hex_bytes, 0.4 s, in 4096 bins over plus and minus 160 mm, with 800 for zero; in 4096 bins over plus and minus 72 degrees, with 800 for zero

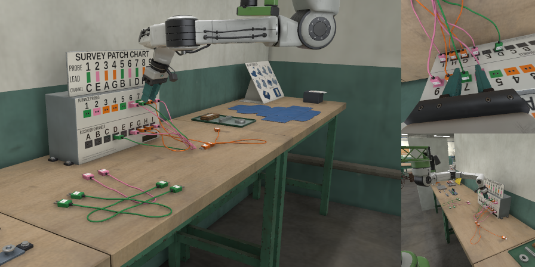R -197 243 1544, -33 92 20, -53 0 -85, 34. Base. Camera 449, 1 24 97, 100 -2 0

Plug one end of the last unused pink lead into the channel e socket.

A22C4C89382C7AA8548E4800800800
